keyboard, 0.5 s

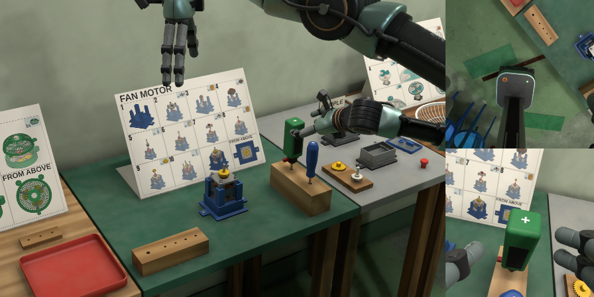R 226 730 1422, -47 48 74, 76 -21 61, 64, tips 0 -42 141, 12 40 141, -12 40 141. L -68 417 1058, 3 100 -2, 21 1 98, 126, tips 0 75 145, 12 -74 147, -12 -74 147. Base. Camera 964, 1 49 87, 100 -1 0

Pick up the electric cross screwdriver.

R> a4 f17 w1 k2 e6 j12 x1 L> f1
